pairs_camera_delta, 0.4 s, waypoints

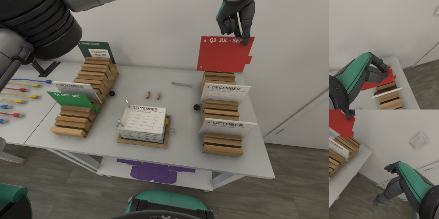R 451 -45 278, 1 59 81, 13 -80 58, 96, tips 15 -12 123, 21 106 124, 4 106 125, -13 107 122, -28 104 102. L 230 -203 387, 48 66 58, -7 69 -72, 0, tips 15 -41 124, 23 -53 126, 6 -54 125, -10 -42 56, -22 -42 51. Base. Head 8 45. Camera 463, -2 -59 -80

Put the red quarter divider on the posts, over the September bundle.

R: position x=+0 y=-1 z=+0 thumb thumb_x=+0 thumb_y=+0 thumb_z=+0 | L: position x=-90 y=+51 z=+9 rotation rx=-25.0 ry=-1.2 rz=+3.5 thumb thumb_x=+2 thumb_y=-14 thumb_z=-5 index index_x=-1 index_y=+7 index_z=-2 middle middle_x=+0 middle_y=+7 middle_z=-3 ring ring_x=+0 ring_y=+0 ring_z=+0 little little_x=+1 little_y=+1 little_z=+1 | base forward=+0 left=+0 turn_left=+0.0 | head pan=+0.1 tilt=+0.0
